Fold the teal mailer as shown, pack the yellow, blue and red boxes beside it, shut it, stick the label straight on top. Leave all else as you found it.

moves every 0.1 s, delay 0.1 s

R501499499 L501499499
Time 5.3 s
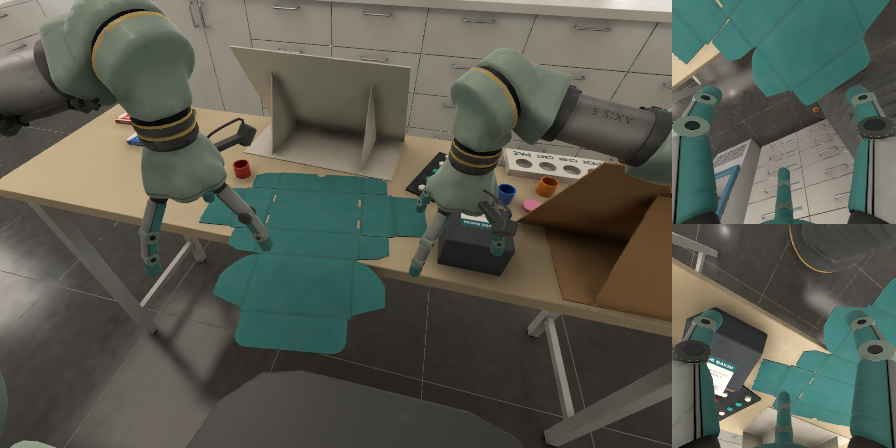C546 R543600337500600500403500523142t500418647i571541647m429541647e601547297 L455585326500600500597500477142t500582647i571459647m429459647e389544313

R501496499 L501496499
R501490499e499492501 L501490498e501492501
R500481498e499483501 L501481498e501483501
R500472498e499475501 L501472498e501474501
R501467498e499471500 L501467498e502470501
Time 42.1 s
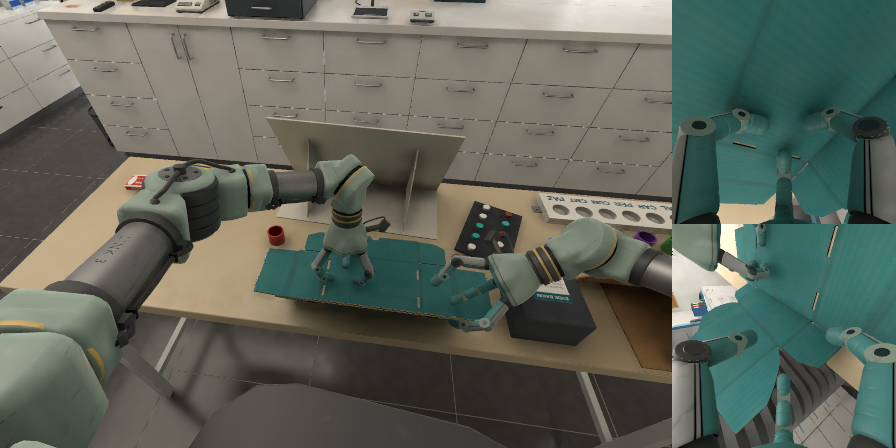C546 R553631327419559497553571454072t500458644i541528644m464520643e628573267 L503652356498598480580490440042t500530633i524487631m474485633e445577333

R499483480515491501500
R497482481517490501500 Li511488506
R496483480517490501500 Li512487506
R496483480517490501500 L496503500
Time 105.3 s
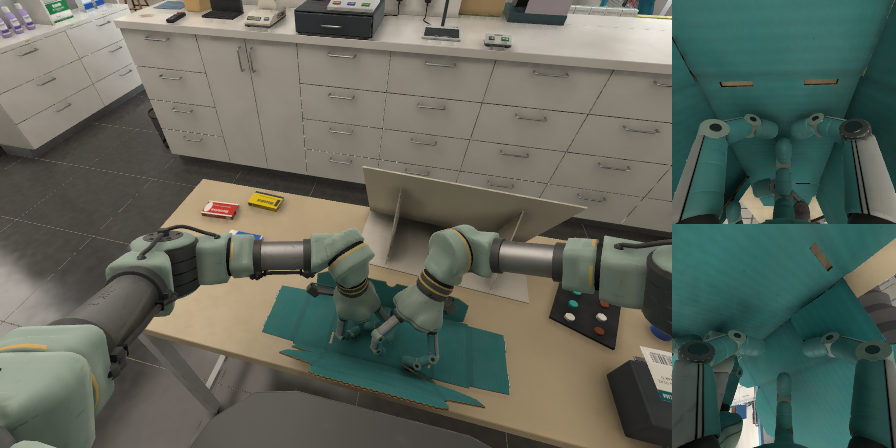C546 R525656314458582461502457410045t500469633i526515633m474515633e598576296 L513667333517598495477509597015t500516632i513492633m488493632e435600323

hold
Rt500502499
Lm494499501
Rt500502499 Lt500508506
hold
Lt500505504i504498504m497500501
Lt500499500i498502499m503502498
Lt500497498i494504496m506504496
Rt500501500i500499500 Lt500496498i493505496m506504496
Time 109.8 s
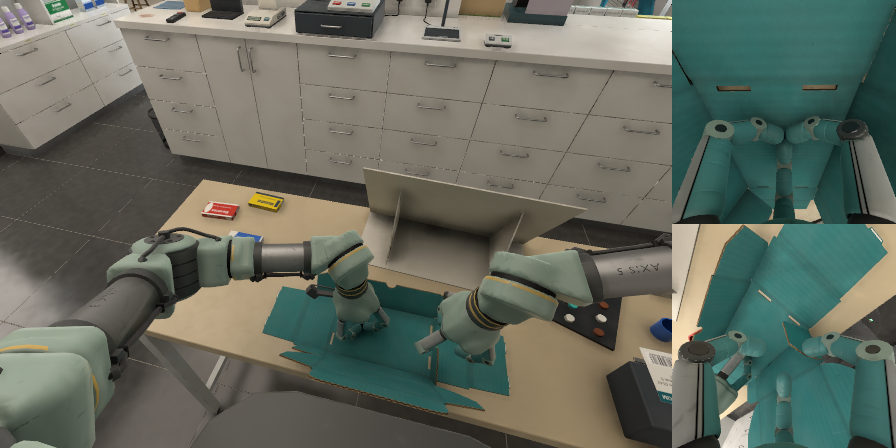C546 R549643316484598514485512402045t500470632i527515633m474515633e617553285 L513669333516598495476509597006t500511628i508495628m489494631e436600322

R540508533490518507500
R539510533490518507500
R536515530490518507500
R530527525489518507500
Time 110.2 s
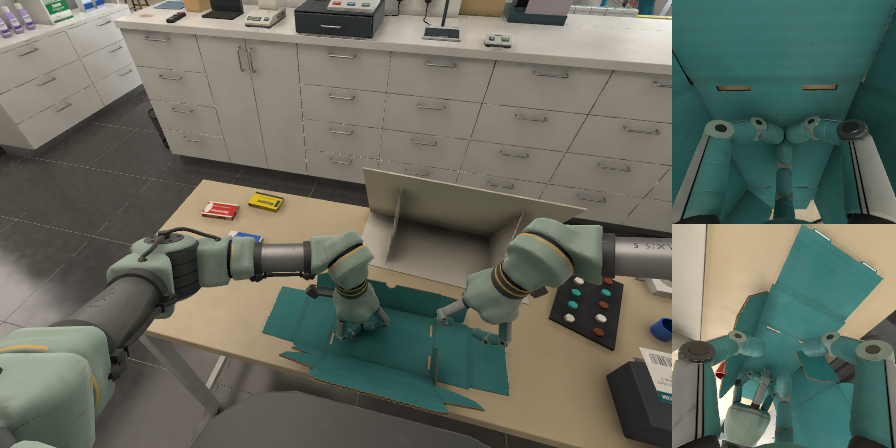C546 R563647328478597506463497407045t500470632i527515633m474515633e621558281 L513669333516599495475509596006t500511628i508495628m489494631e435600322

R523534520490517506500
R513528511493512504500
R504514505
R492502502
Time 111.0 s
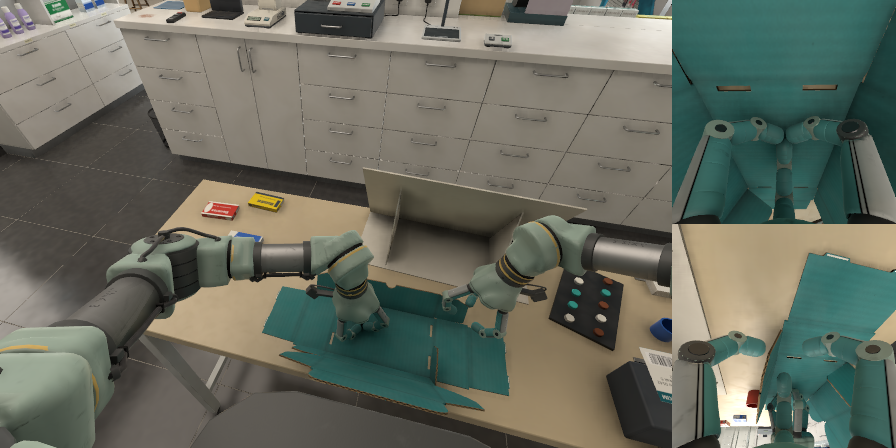C546 R564658336472596500447484417045t500470632i527515633m474515633e615567285 L513669333516599495475509596006t500511628i508495628m489494631e435600322

R485496489500514503500e505498496
R492495487499519505500
R493495488498521506500
R494496492496521506500t500501500
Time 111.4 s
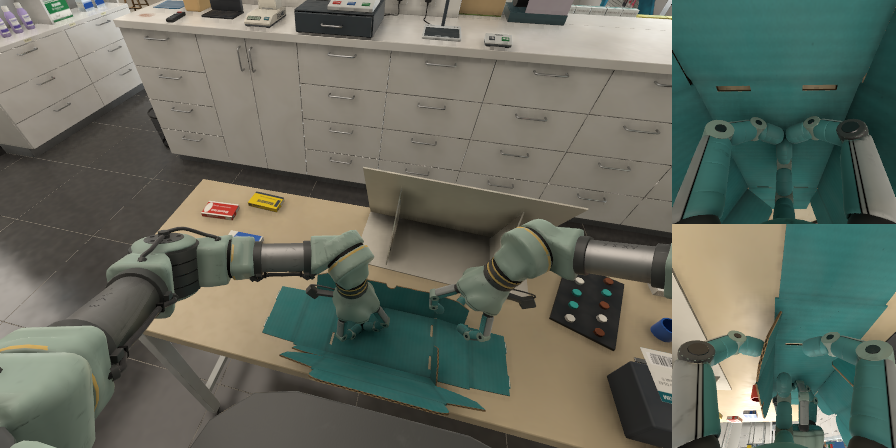C546 R559656333468595504434481427045t500469633i527515633m474515633e618566283 L513668333516599495476509597006t500511628i508495628m489494631e435600322

R493496494495520507500
R493496495493519507500
R493496495493519507500
R492495496492519507500
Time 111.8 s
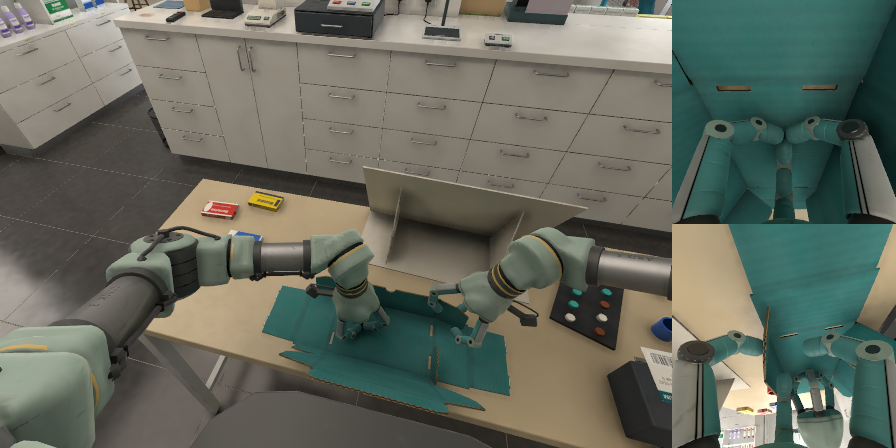C546 R556655331462592507420471447045t500469633i527515633m474515633e620568280 L513668333516599495475509596006t500511628i508495628m489494631e435600322

R492496497492519507500t500502499
R492496498492519508500
R492496498492518508500
R493496499493516507500t500502499
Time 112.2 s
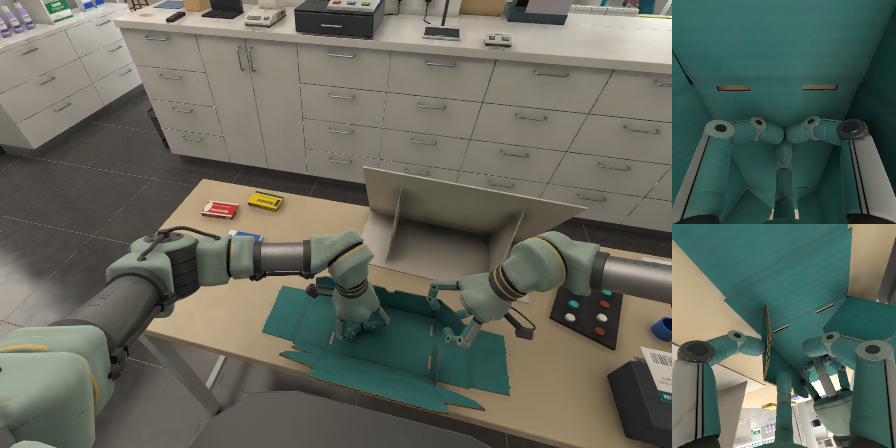C546 R554654330455589508414459471045t500469633i527515633m474515633e622570277 L513668333516599495475509596006t500511628i508495628m489494631e435600322

R494497499493513505500t500503499
R495497500494511504500
R493497499494511504500
R486497498494509504500
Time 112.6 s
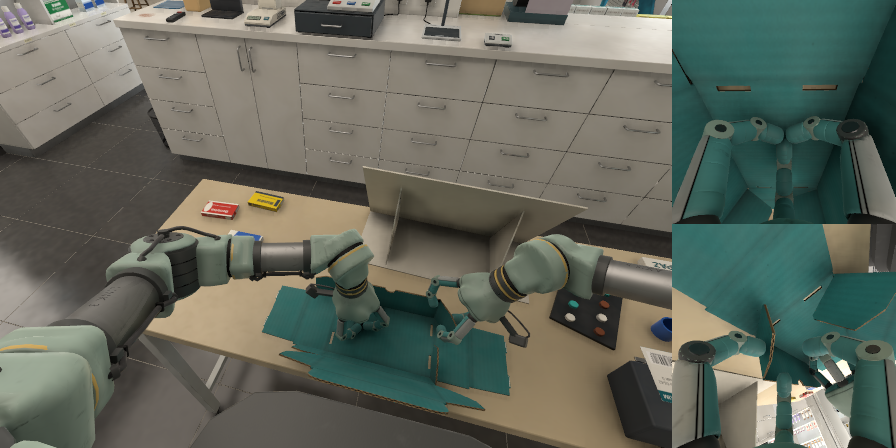C546 R552653330451587508413452489044t500470633i527515633m474515633e622572277 L513668333516599495475509596006t500511628i508495628m489494631e435600322

R478496498494508503500
R473495504492506502500
R473494511491506502500
R477494517492508504500t500501500
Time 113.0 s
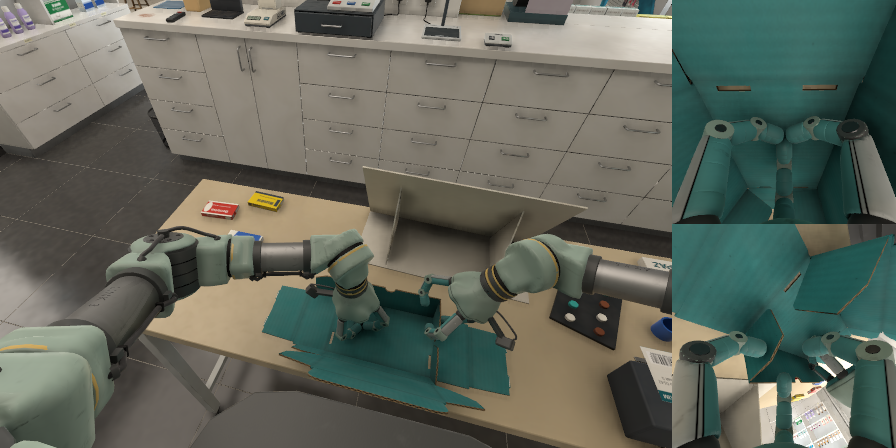C546 R544652331448585505415448502044t500471632i527515633m474515633e617573281 L513668333516599495475509596006t500511628i508495628m489494631e435600323

R480495521494511507500
R484497523497514509500
R488498524499514509500t500499500
R493500516500510506500
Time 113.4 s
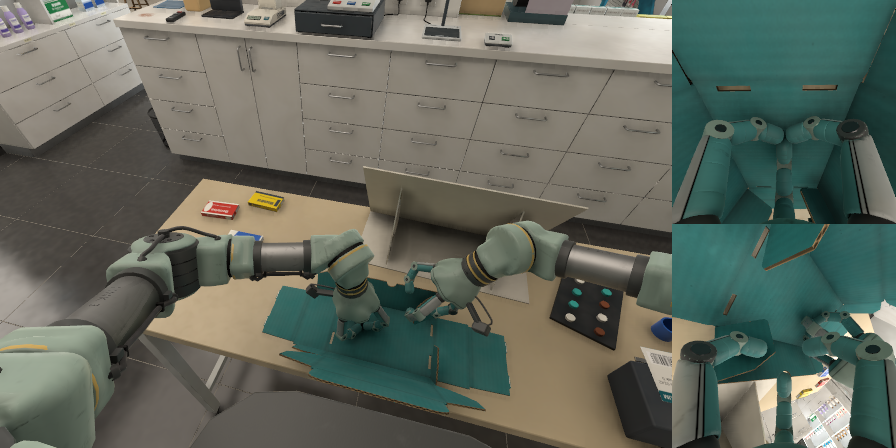C546 R538650339442581507421442517044t500471632i527515633m474515633e613577284 L513668333516599495475509597006t500511628i508495628m489494631e435600322

R497499508
hold
hold
hold
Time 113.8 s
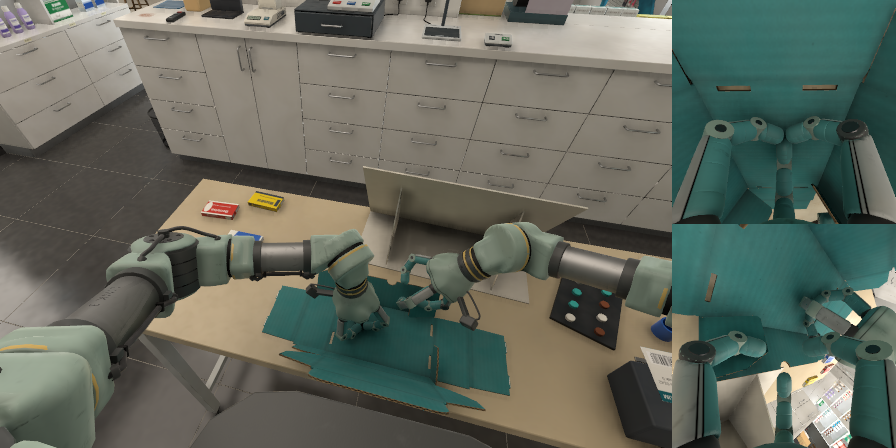C546 R536650342439579511424439522044t500470632i527515633m474515633e613578284 L513668333516599495475509597006t500511628i508495628m489494631e435600322

hold
hold
R499499499
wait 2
R497499508500505503500t500499500
R494500516499509506500
R494500516499509506500
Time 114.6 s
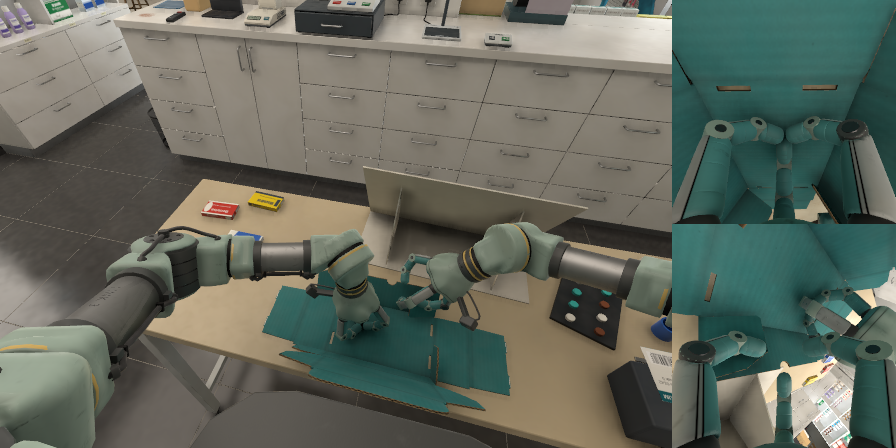C546 R536650344438578513426437524045t500469632i527515633m474515633e612580284 L513668333516599495475509597006t500511628i508495628m489494631e435600322

hold
R499499502
Rt500501500
hold
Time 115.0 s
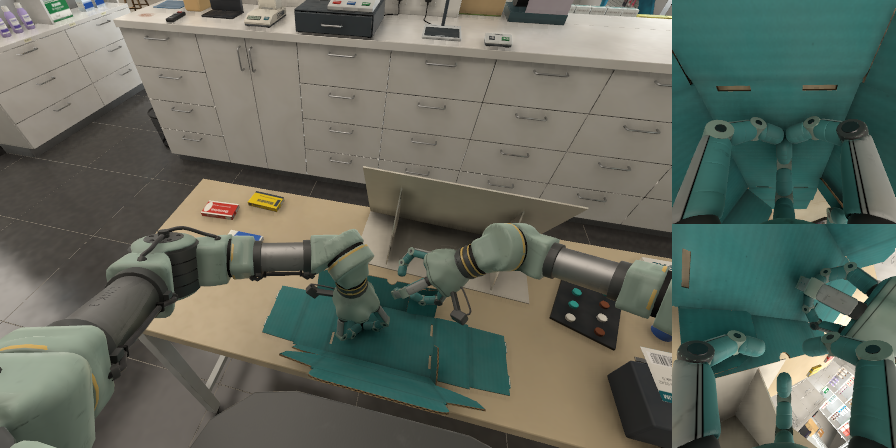C546 R535651347436575516430435529045t500470632i527515633m474515633e611581284 L513668333516599495476509597006t500511628i508495628m489494631e435600322

Rt500501501
hold
hold
hold
hold
hold
Rt500499500
hold
hold
Rt500499501
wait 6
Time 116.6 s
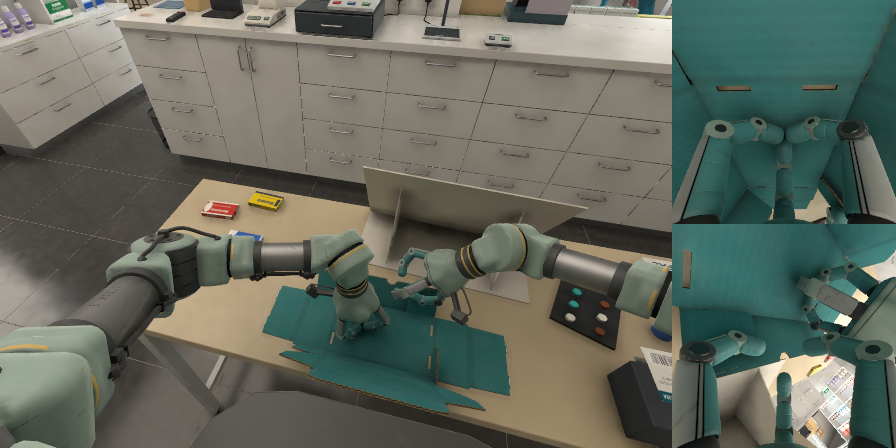C546 R535651347436575516430435529045t500469634i527515633m474515633e611581284 L513668333516599495476509597006t500511628i508495628m489494631e435600322

R500499498500499499500
R503498492497494497500
R507497485494489495500
R511495482493486495500t500501500
R513495480493485495500
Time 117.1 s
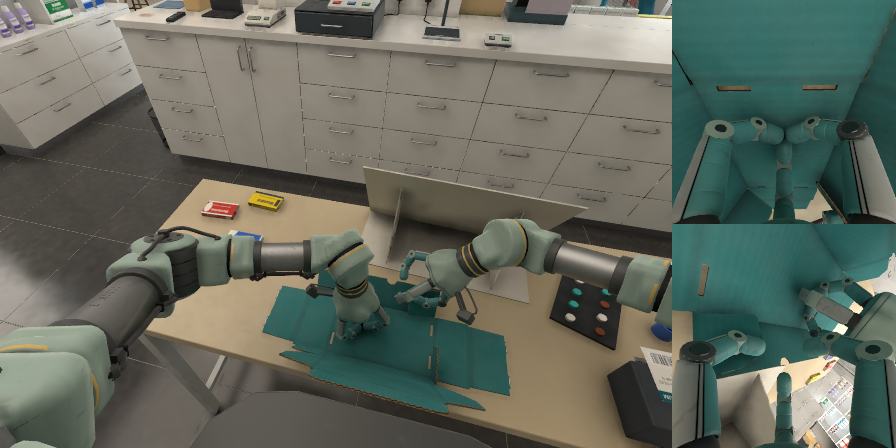C546 R537650343439579505424439525045t500469634i527515633m474515633e611579286 L513668333516599495476509597006t500511628i508495628m489494631e435600322

R516495482494485495500
R518497483495486495500
R523498487497488497500t500500499
R527498490500491499500
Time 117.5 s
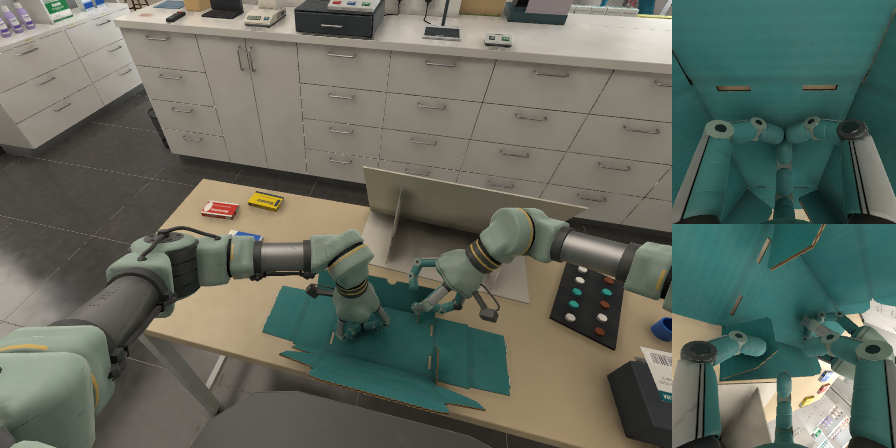C546 R544649336443582490418445515045t500470634i527515633m474515633e612575286 L513668333516599495476509597006t500511628i508495628m489494631e435600322

R524489493
R517479495
R511472497
R508472497
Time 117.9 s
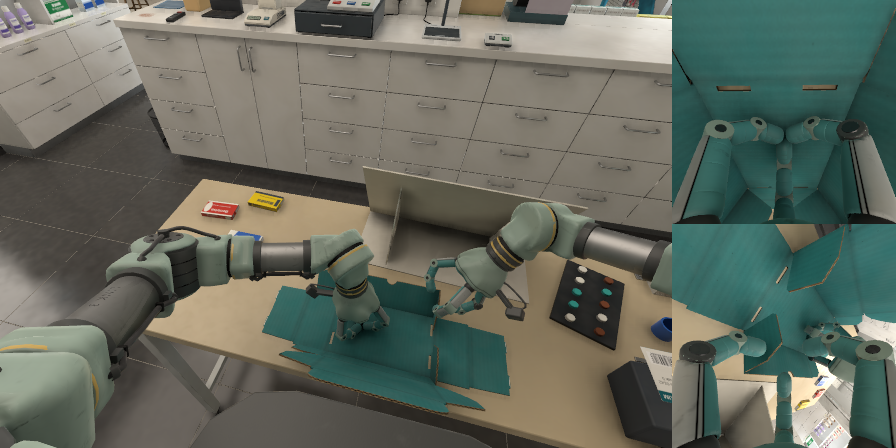C546 R551644335444582489417445510045t500470633i527515633m474515633e616571283 L513668333516599495475509596006t500511628i508495628m489494631e435600322

R505480498
hold
hold
hold
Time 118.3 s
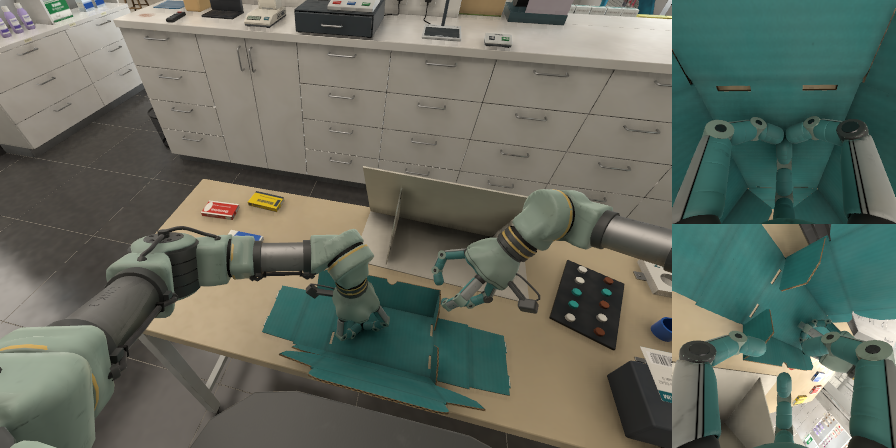C546 R552639334444582488417445511045t500470633i527515633m474515633e618568282 L513668333516599495475509596006t500511628i508495628m489494631e435600322

R494502497503494497500t500506500i496498500m504498500 L499495496m499499501
R488504495507487494500t500513500i489494500m511494500 L497482496t500507505i508496505m496497502
R483502493510482492500t500513500m510494500 L485471495497498499500t500514506i513493504m490494502
R482498491511481492500t500503500i495497500m504497500 L471464495496496497500t500515502i514492501m487493501
R481494490512482492500t500501497i495497496m505497496 L457470493495495497500t500512501m489494500
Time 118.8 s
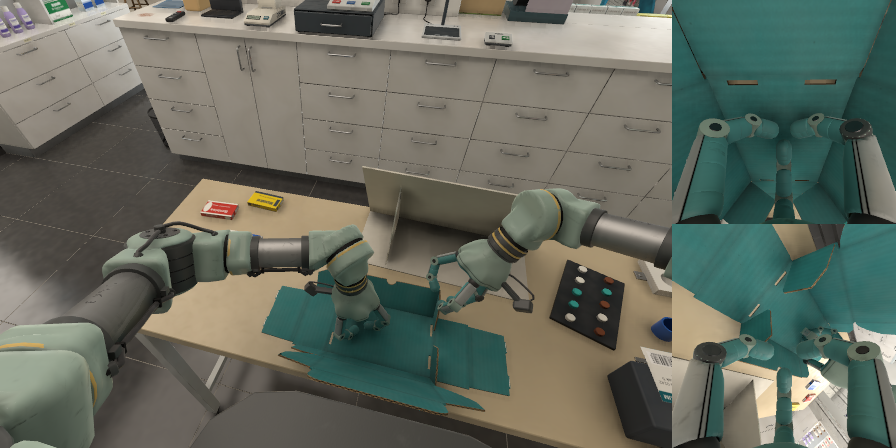C546 R548640332451586487414450493023t500482633i518510633m483510633e614565285 L510662332517598493474511596026t500522634i518490633m482490633e429596323

R480494490511482492500t500500499i497498500m503498500e488482513 L449479491495496497500t500506500i506496500
R481495491511482491500t500502501i497498501e485483515 L446490490495496497500
R483498492511482491500t500503501 L445496490496496497500t500500499
R484504492511482491500t500504498i494497496m507496496 L445502489496496498500
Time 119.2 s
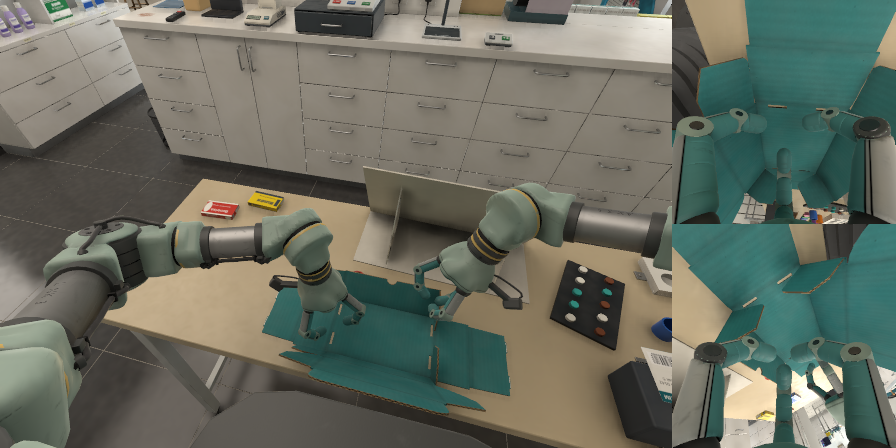C546 R543639330463592490414462467018t500483633i514508633m486508633e611559289 L493655329521597488470518594044t500531634i526485633m474485633e410593318

R485510492511482492500t500501500i499500500m501500500 L449507486495496498500
R486521492511481492500 L464514480493495497500
R488530493511481492500 L482518477493494496500
R490543494510482492500 L495514482495495497500
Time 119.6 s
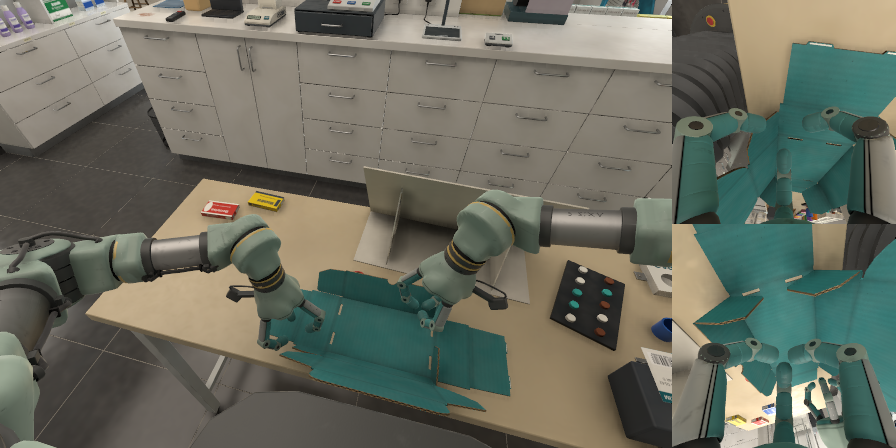C546 R538644327475597496421477444014t500484632i512507632m488507632e606559294 L477659324525595483465525590044t500530633i526485633m474485633e396594308

R493551495509484492500m499500500 L501507490
R496548496507489495500 L510500495
R499538497 L520498495
R501526498 L526498493
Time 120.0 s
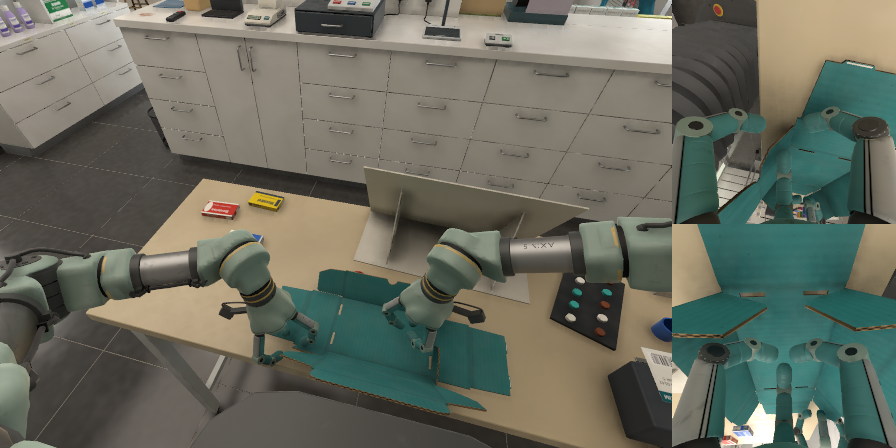C546 R535661326483598502431489428015t500484633i513508633m487508633e599569297 L478662320528594481463529588044t500530633i526485633m474485633e397596307

R501519498 L527498493
R501514499 L518498495
R500511499 L509498497
R500510498
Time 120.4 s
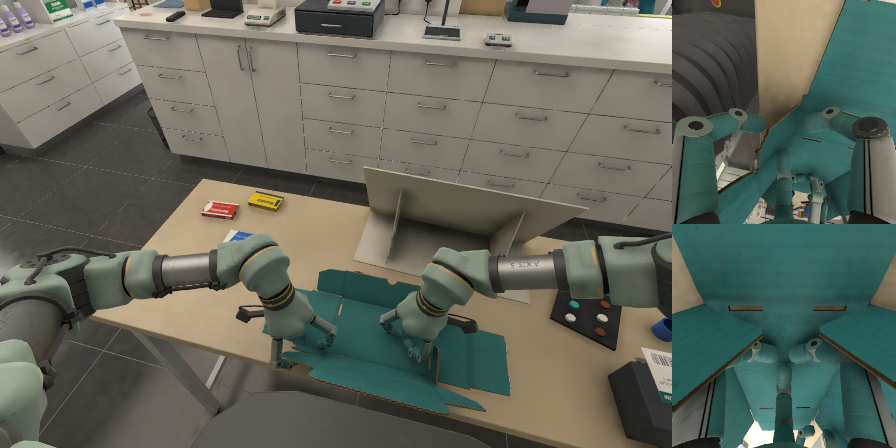C546 R535668327483598503431490428014t500485631i512508631m487508633e598572297 L486661318528594481463529588044t500530633i526485633m474485633e402598310

Ri502499502
Rt500499502i501499501m502499499
Rt500501501i498497500m505497497
Rt500503499i494495497m508495494
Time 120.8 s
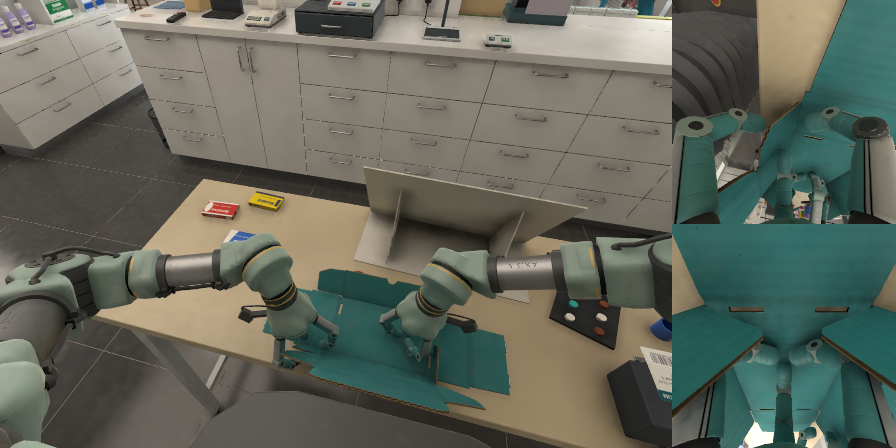C546 R536668327483599503431491428013t500486629i512508630m487507632e598573297 L486661319528594481463529588044t500530633i526485633m474485633e403598311

Rt500504499i494494497m508495494
Rt500502501i496496499m505497497
Rt500500503i500499501m501500500
Rt500499504i501501503m499502502 L499499499
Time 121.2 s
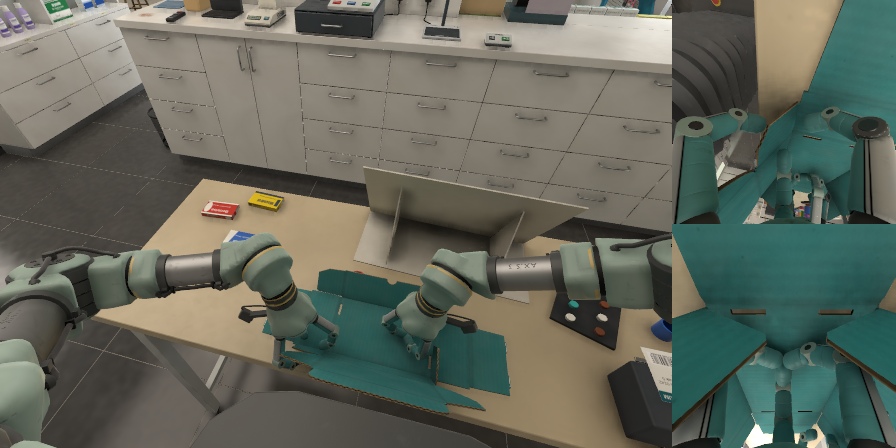C546 R536669327483599504431491428001t500490627i507504627m493503628e598573297 L486661318528594481463529588044t500530633i526485633m474485633e403598310

Rt500498504i503501503m497503502
Rt500497505i504502504m497503503
Rm497502502
Rt500496505i505503504m498502502
Rm497502502
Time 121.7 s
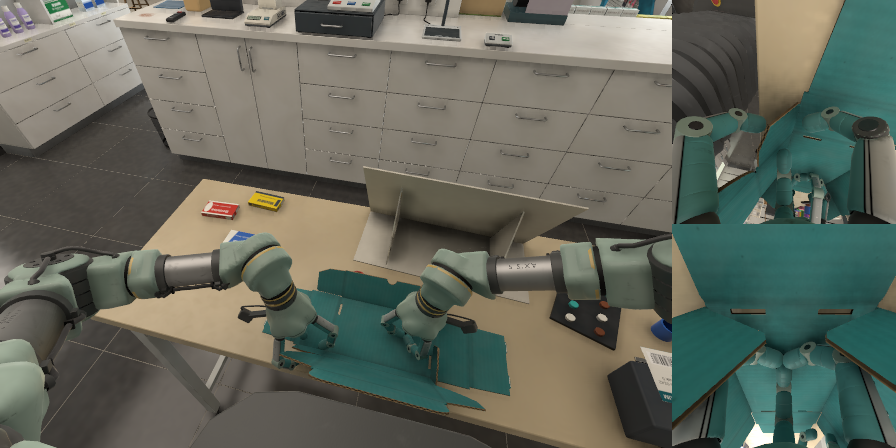C546 R536668327483599504431491428003t500490627i507504628m490505630e598573297 L486661318528594481463529588044t500530633i526485633m474485633e402598310

Ri506503505 L502497505497503501500
Rt500495505 L505493515492508502500
L508490523488512503500
L509491524486514502500
L509493519491514501500
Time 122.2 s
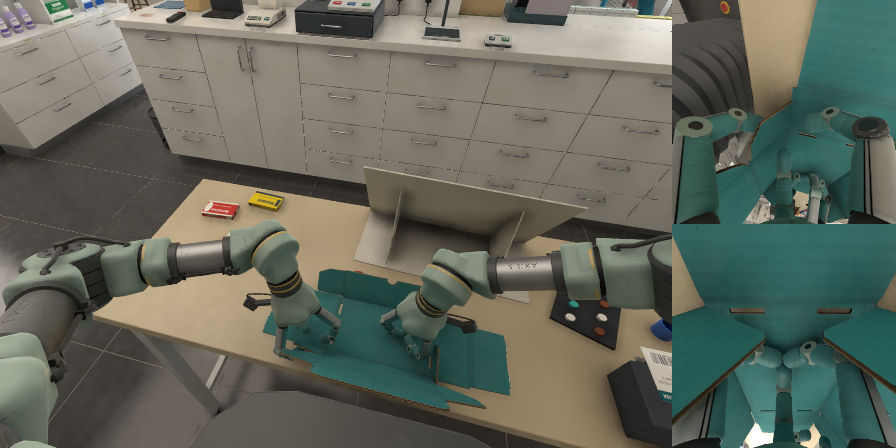C546 R536668328483599504431491428005t500489628i507504628m489506631e598573297 L488659324523592469470537588045t500530633i526484633m474485633e411595317

L508494512500515498500
L508494507507516496500i499501499
L507494505511517495500
L508494504511517495500
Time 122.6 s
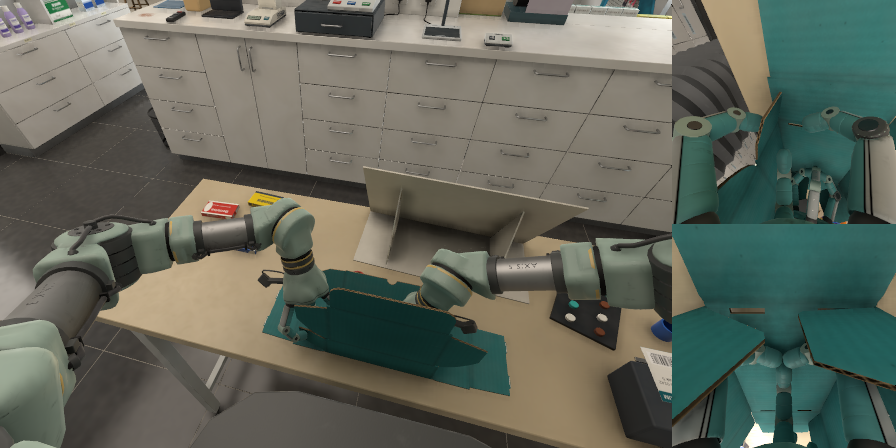C546 R535668327483599503431491428005t500489628i507504628m489506631e598573297 L490658328519592465489538592046t500530633i527484633m474485633e416592321

Rm498501502 L508495504512517495500
L509496503511517496500i498502499
L510496503511517496500
L511496501511517497500i497502499
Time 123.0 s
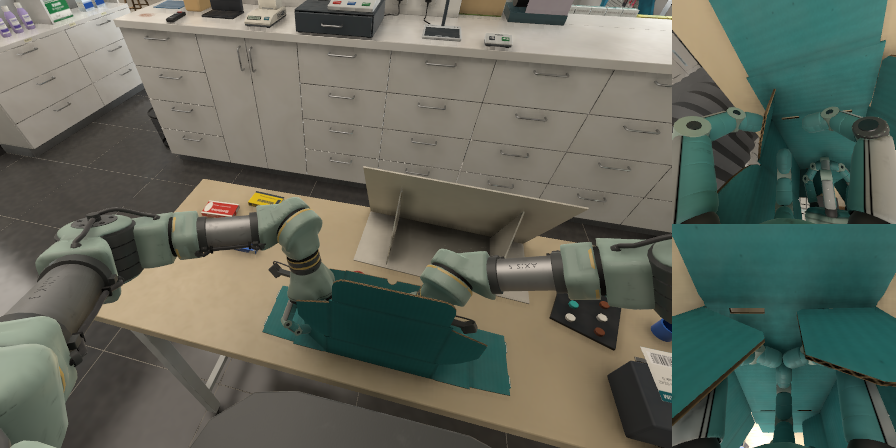C546 R536668327483598503431491428005t500489628i507504628m489506631e598573297 L493657330518595474511524596046t500530633i528484633m474485633e417590323

L513496501511518497500i497502498
L516496500510519498500
L521496499507518499500i497501498
L524496494507517500500
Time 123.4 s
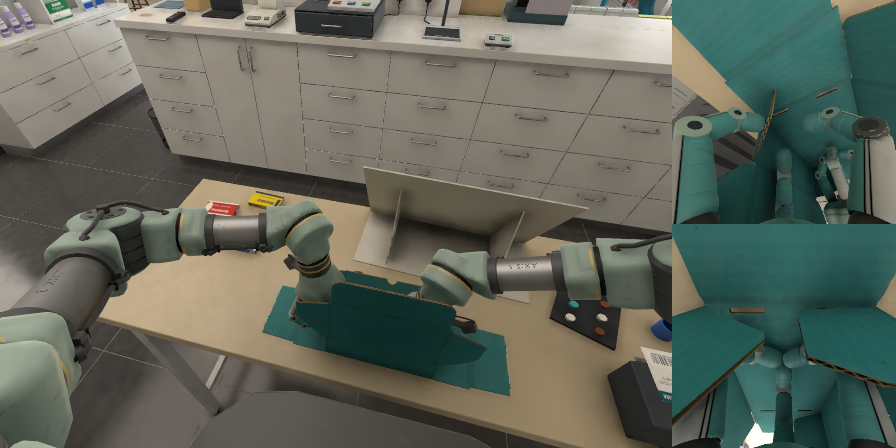C546 R536668327483598503431491428005t500489628i507504628m489506631e598573297 L498656331516597483533511594045t500530633i527485632m474485633e422588325

L525495489508515500500
L522495484504512499500
L520496483495507498500
L516498483487503498500i498501500
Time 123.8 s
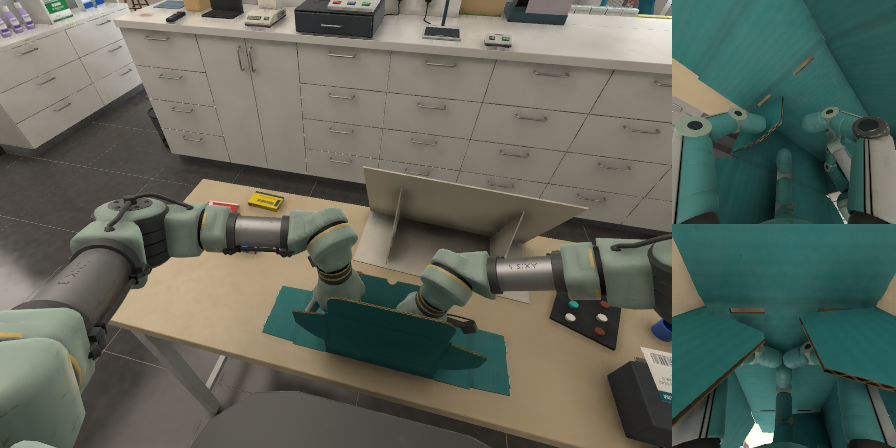C546 R535668327483598503431491428005t500489628i507504628m489506631e598573297 L506654327514598487549505587044t500530633i526485632m474485633e429587327

L513500485482500499500
L510501486480498499500
L510502486479497499500
L509503485479497500500
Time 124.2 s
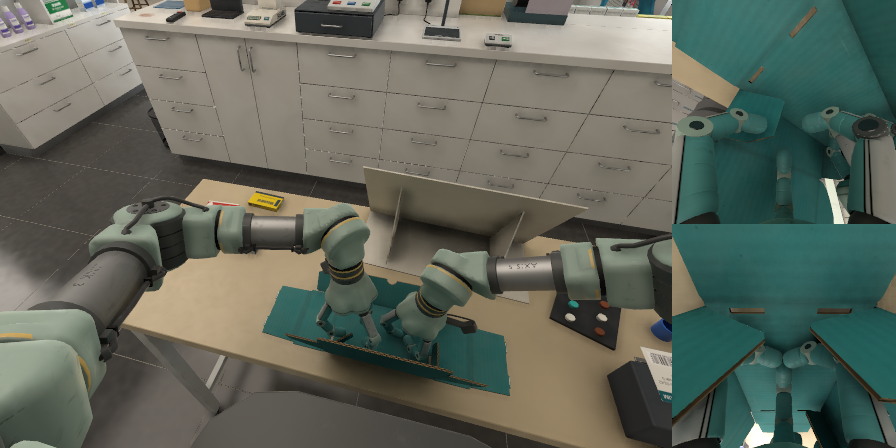C546 R535668327483598503431491428005t500489628i507504628m489506631e598573297 L511654321516593466550522584044t500530633i525486632m474485633e434591327

L509505484479498500500
L507504486483499500500i500499501
L504503491490499500500
Li501499501
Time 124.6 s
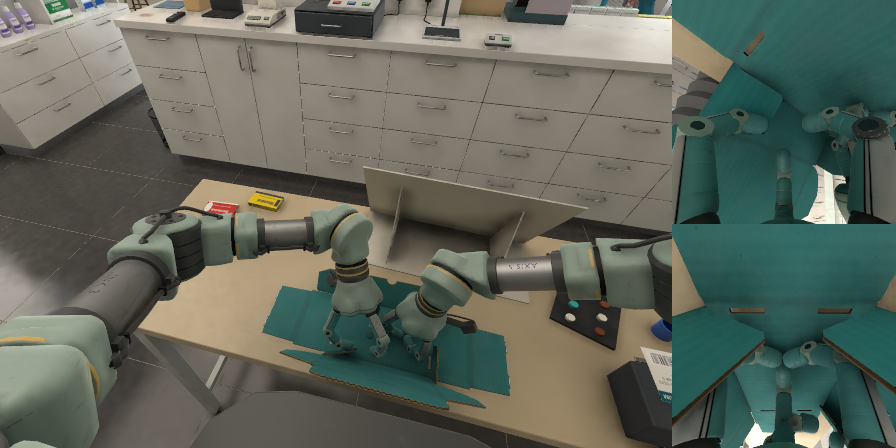C546 R535668327483598503431491428005t500489628i507504628m489506631e598573297 L514656315516582445548542577043t500530633i525486632m474485633e439594326

hold
hold
Li501499501
hold
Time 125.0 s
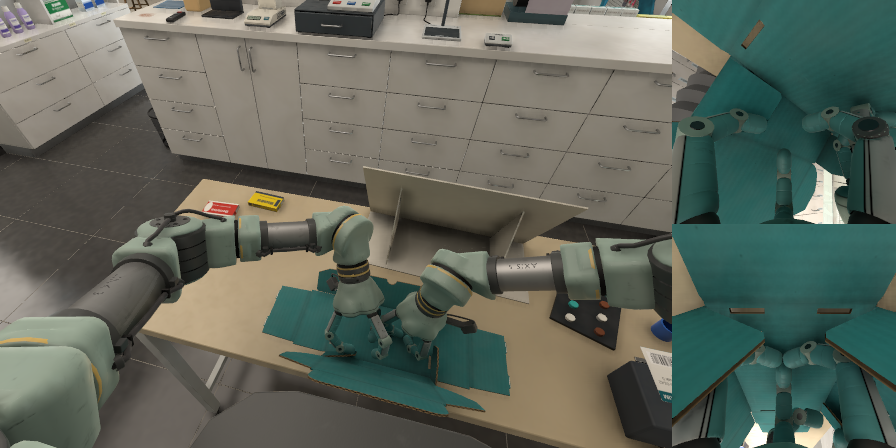C546 R535668327483598504431491428005t500489628i507504628m489506631e598573297 L514656315517581444547543577044t500530633i525485633m474485633e439595326

Li502499500
Li502499500
hold
Li501499500
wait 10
Li500500501
hold
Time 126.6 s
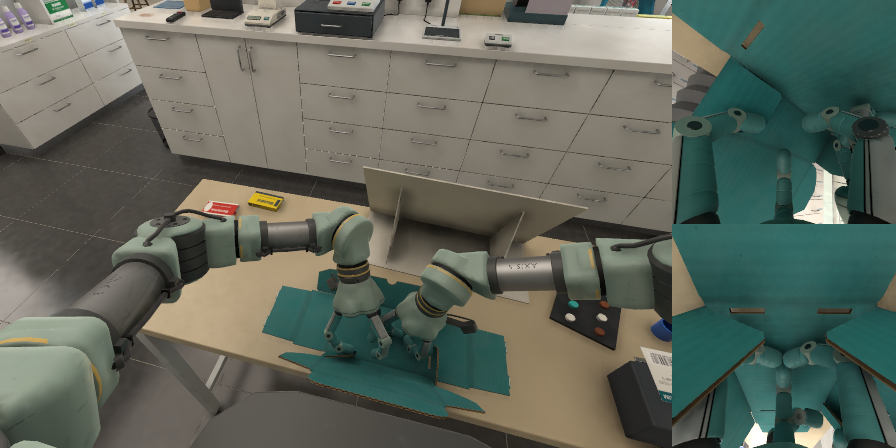C546 R535668327483598503431491428005t500489628i507504628m489506631e598573297 L514656315517581444547543577045t500530633i527485633m474485633e439595326

hold
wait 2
L500499500501500500500
L498497501504500500500
L497496502508501499500i499500500
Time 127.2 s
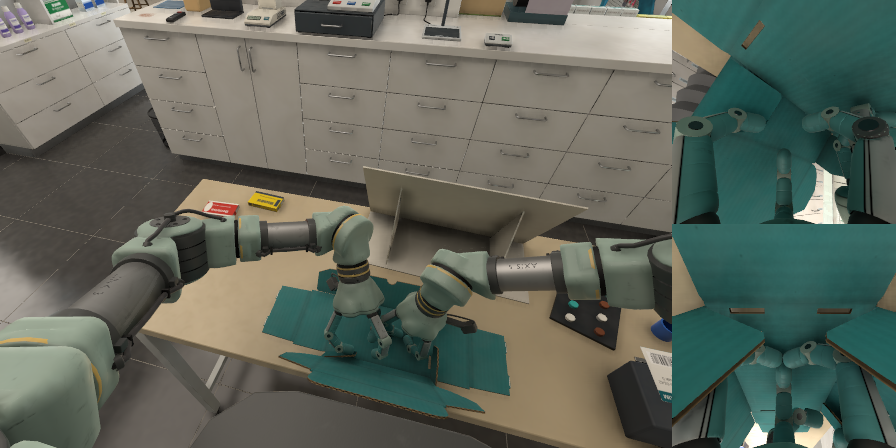C546 R535668327483598503431491428005t500489628i507504628m489506631e598573297 L514656315517582445547542577045t500530633i526485633m474485633e438594326

L495495503511501499500
L495495503513501498500
L493495505516501499500i500500499
L492495506519501499500
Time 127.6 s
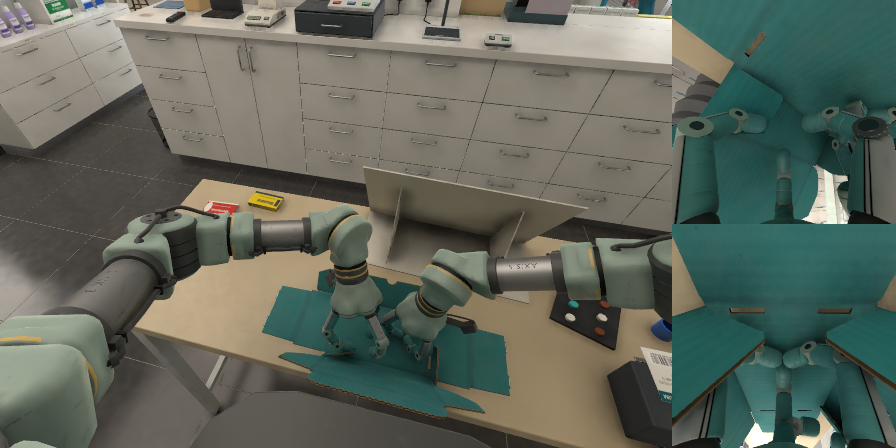C546 R535668327483598503431491428005t500489628i507504628m489506631e598573297 L513655317517588456549531582044t500530633i525485633m474485633e434592326

L491494507520501499500
L491495507520501499500i501499500
L491495507521502499500
L491496506521502500500
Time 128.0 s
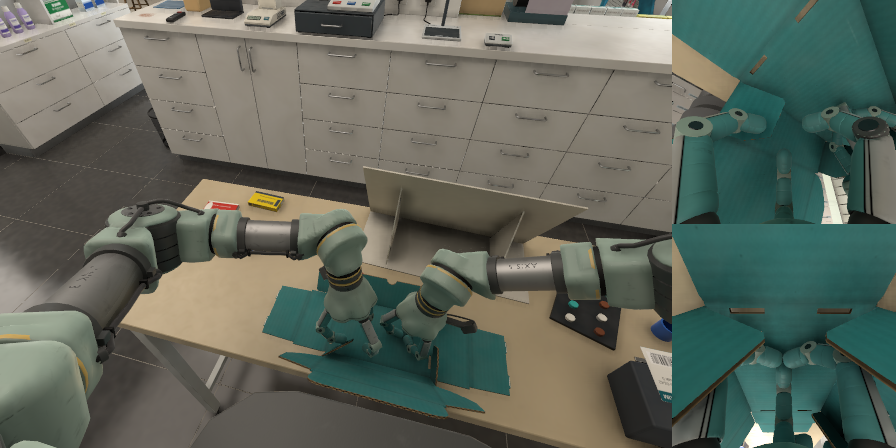C546 R535668327483598504431491428005t500489628i507504628m489506631e598573297 L510654320518596479550510586044t500530633i526485632m474485633e429588327

L489496505520501500500
L486496506518498500500
L478497508511492498500
L472497508505487496500
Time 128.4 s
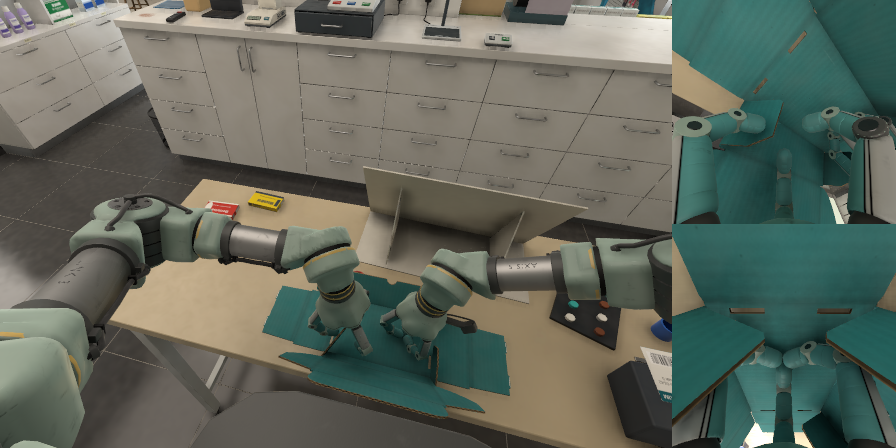C546 R535668327483598504431491428005t500489628i507504628m489506631e598573297 L505652324518598503550488586045t500530633i526485632m474485633e424586327

L474489507500489496500
L482479504
L489472503
L492472502
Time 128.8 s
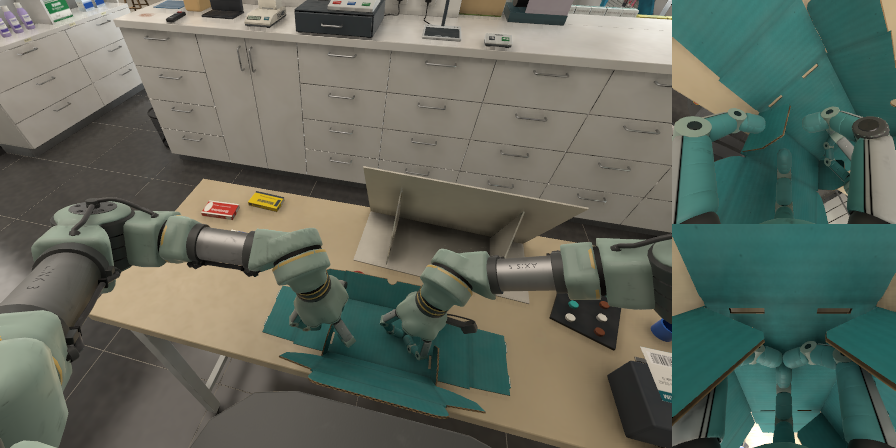C546 R536668327483599503431491428006t500489628i507504628m489506631e598573297 L497648326522597506539485591045t500530633i526484632m474485633e415584324

L495480501
hold
hold
hold
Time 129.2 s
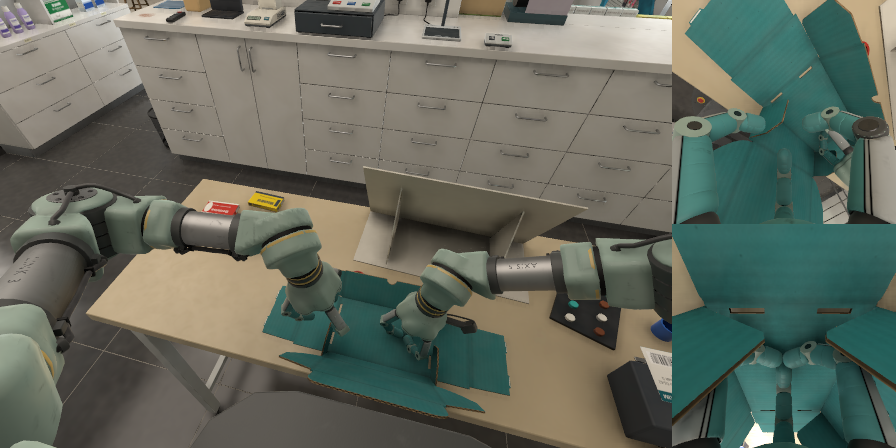C546 R536668327483598503431491428006t500489628i507504628m489506631e598573297 L495642327521597506539486591045t500530633i526484632m474485633e413580325

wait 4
L500500500
hold
hold
L500499499
hold
L496502507497497501500
L489508523492492502500
L480513538487488502500
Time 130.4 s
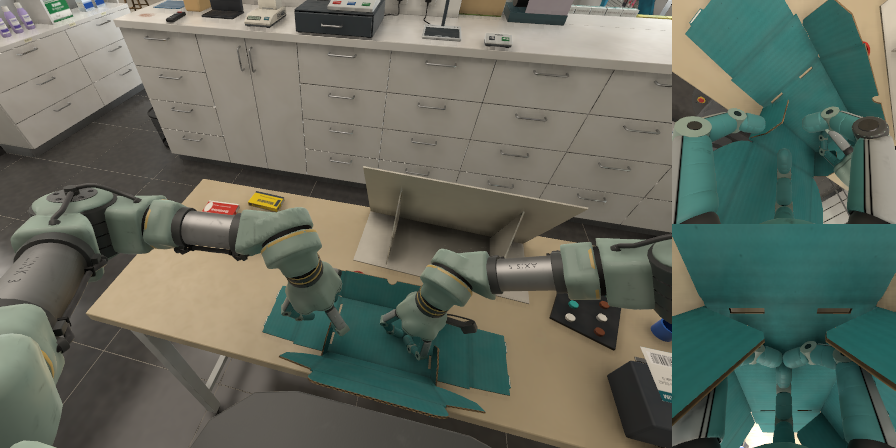C546 R535668327483598504431491428006t500489628i507504628m489506631e598573297 L495643328521598505538488592045t500530633i526484632m474485633e412581324

L473516547484486503500
L470516550483485503500
L470516550483485503500
L476515546484485502500
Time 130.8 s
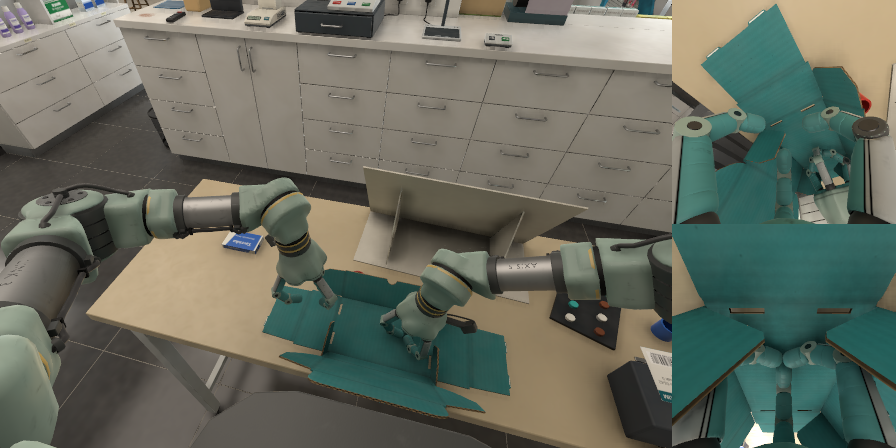C546 R536668327483598503431491428006t500489628i507504628m489506631e598573297 L485649344517598488522508597045t500530633i526484632m474485633e411581324

L484516540484485503500
L499517531484485503500
L516519522484485504500
L527516510487488503500
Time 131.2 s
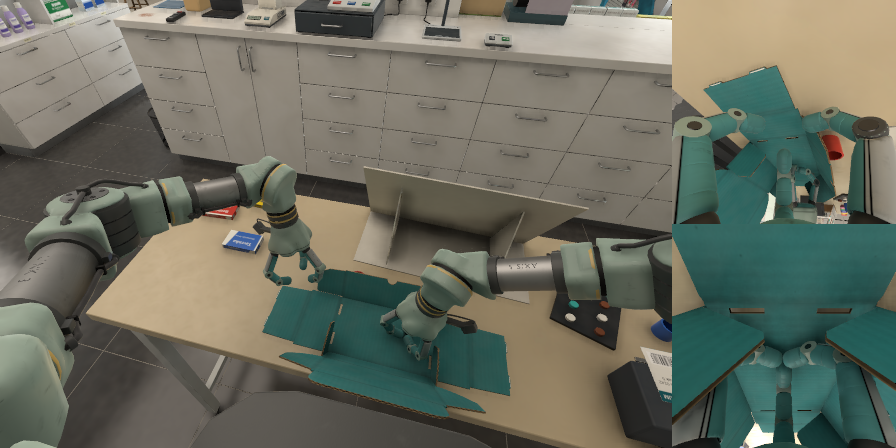C546 R536668327483599503431491428006t500489628i508504628m489506631e598573297 L481655358518594471503529596045t500530633i526484632m474485633e424583327

L530509500
L528502494
L527498491
L520497487503497499500
